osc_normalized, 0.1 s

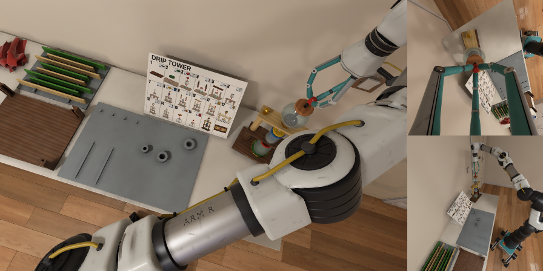R -41 -881 480, 3 6 -100, 47 88 7, 14, tips 0 -11 199, 12 8 199, -12 8 199. Base. Camera -25 -374 1001, 20 -33 -92, -69 -72 10

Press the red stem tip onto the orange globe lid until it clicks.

[0.002, 0.004, -0.014, -0.013, 0.006, 0.000, 1.00, 0.000, 0.000, 0.000, 0.000, 0.000, 0.000, 0.000, 0.000, 0.000, 0.000, 0.000, 0.000]
